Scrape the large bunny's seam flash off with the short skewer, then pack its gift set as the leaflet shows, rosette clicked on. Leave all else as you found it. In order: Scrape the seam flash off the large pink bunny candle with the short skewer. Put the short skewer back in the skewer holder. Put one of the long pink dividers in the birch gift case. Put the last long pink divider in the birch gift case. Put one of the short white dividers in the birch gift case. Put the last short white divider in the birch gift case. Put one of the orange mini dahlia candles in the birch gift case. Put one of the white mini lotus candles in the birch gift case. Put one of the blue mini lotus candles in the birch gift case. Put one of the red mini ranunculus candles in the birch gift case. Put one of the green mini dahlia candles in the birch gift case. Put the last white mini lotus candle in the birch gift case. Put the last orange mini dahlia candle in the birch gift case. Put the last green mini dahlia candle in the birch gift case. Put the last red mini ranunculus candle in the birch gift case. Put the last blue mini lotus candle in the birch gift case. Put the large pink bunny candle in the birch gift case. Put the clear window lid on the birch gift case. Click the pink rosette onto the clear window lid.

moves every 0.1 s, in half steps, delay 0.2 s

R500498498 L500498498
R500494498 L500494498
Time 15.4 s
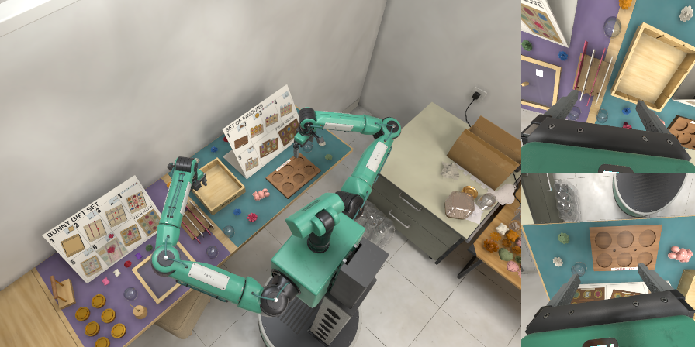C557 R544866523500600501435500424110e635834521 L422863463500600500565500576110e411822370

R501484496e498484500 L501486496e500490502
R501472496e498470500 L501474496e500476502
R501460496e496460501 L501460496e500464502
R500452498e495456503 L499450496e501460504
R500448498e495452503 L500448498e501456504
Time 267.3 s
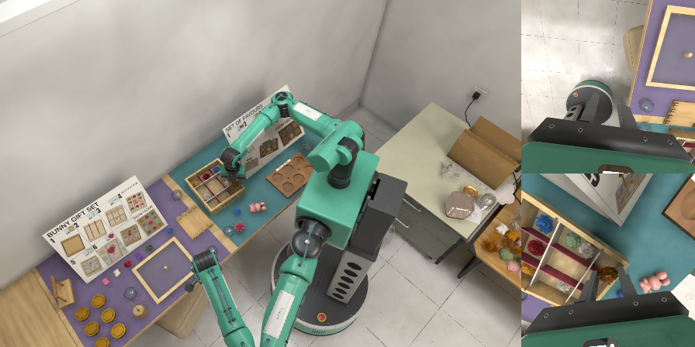C557 R461892490500600500599500488036e522832561 L447867366500600500439500579035e492813285

R502498502
hold
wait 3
R504498501
R505498503
hold
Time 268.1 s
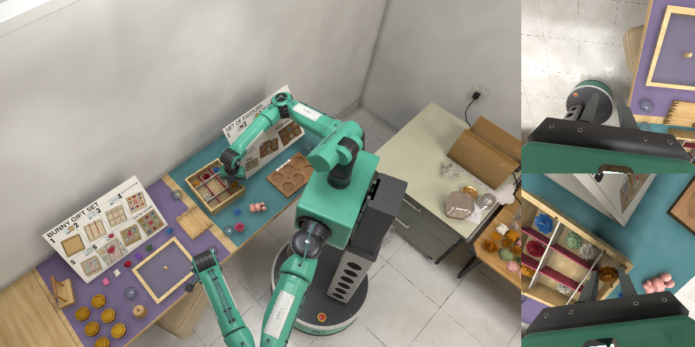C557 R461893491500600500599500488036e522832561 L447867366500600500439500579035e492813285

hold
hold
R500508498
R499518494
R499524496
R500524500
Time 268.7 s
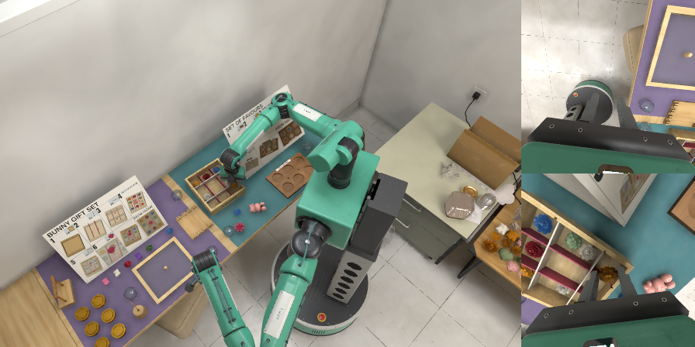C557 R461895490500600500599500488036e522834561 L447867366500600500439500579035e492813285

R504526501
R506528499
R506526499e499508496
R504520499
R502512502
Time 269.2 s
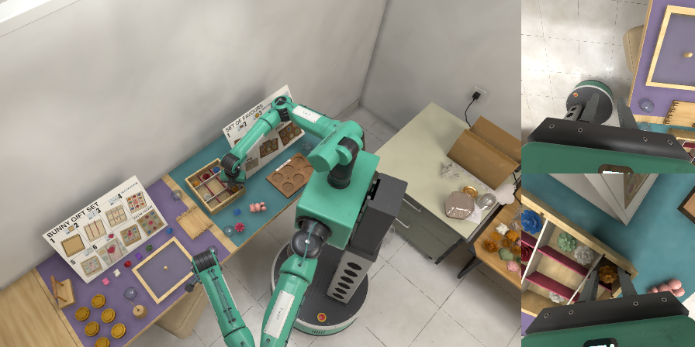C557 R461903490500600500599500488036e522837560 L447867366500600500439500579035e492813285

R502504502
hold
hold
R502498502500500500510
R502498502500500500503
hold
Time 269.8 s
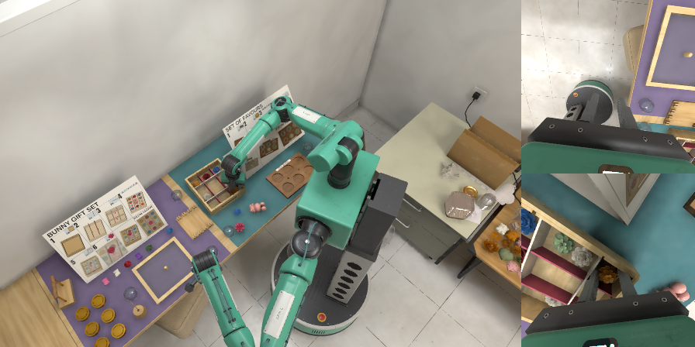C557 R461904490500600500599500489037e522837560 L447867366500600500439500579035e492813285

hold
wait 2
R502488500500500500496
R502476500
R502462500
R508452498
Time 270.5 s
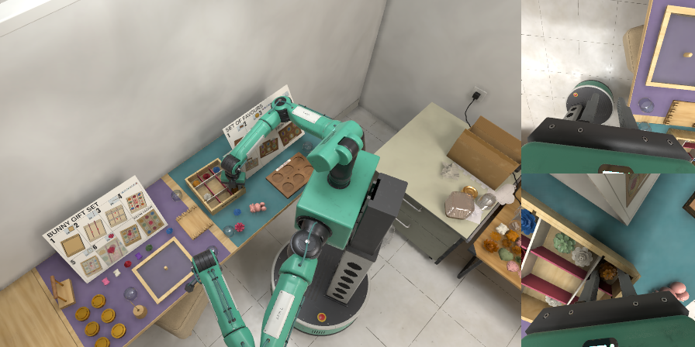C557 R461902490500600500599500488035e522836560 L447867366500600500439500579035e492813285

R531458483
R558468465500500500515
R583470448
R599466445
R611468463498504500500e518494517
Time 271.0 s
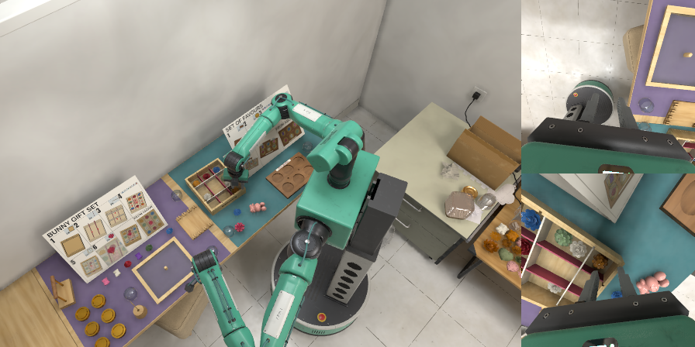C557 R472892483500600500599500488035e523833561 L447867366500600500439500579035e492813285

R617474492496508501500
R609484541492512502500
R598494580490514502500
R590498600488516500500
R586500601488516500500e671480575
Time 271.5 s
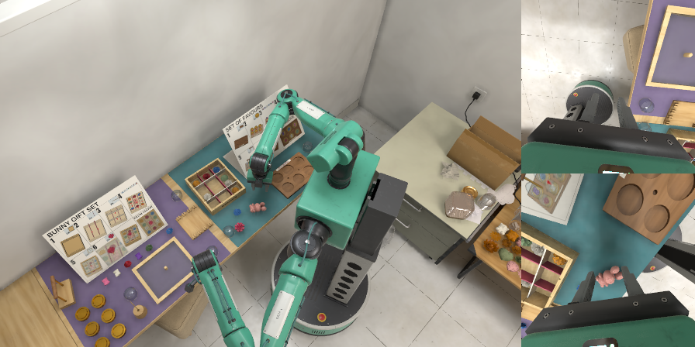C557 R497886484498600497598502482050e540833574 L447867366500600500439500579035e492812285

R586500601490516502500e682470558
R584500601490516502500e694462541
R582498601490516502500
R581498604490516502500
R577498607490514502500
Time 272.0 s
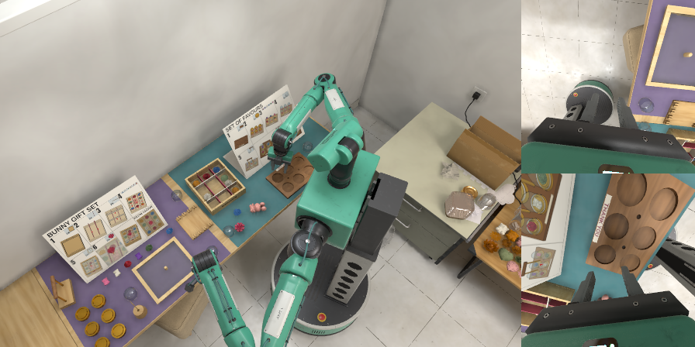C557 R521886514494599486594501466050e590825588 L447867366500600500439500579035e492812285

R573498607492512502500
R570500610496508501500
R568500612
R567498615
R565498615
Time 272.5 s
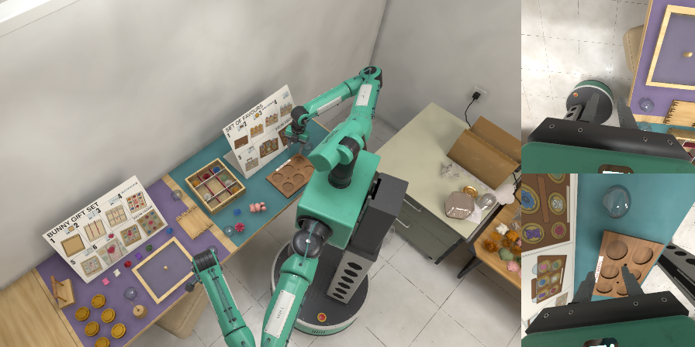C557 R538886541491598481591500458050e633811578 L447867366500600500439500579035e492812285

R563500618500500500500e563480458
R561500618
R559498618
R555500619
R533508622
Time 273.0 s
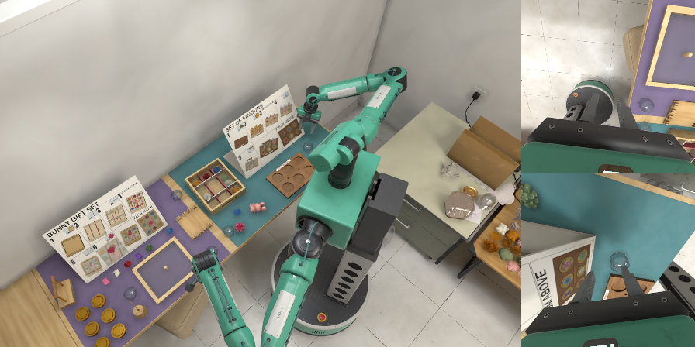C557 R557886575491598480591500458050e649804568 L447867366500600500439500579035e492813285

R504516620
R460526604
R426532585
R416532567502500502500
R427526552
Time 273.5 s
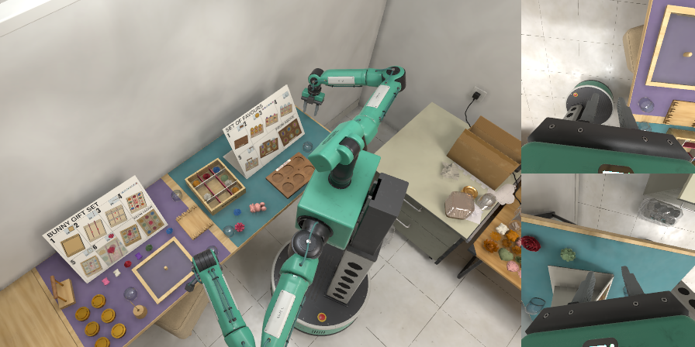C557 R556891603492598480591499458050e637809576 L447867366500600500439500579035e492813285

R448518537
R466510523
R482504510
hold
hold
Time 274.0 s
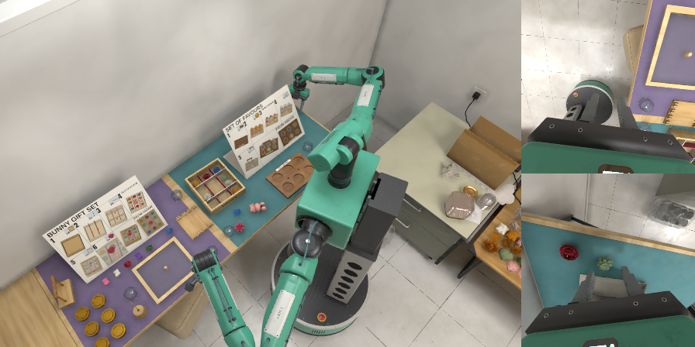C557 R541896614491598481591500458050e624815582 L447867366500600500439500579035e492813285

hold
hold
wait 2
R499498496
hold
hold
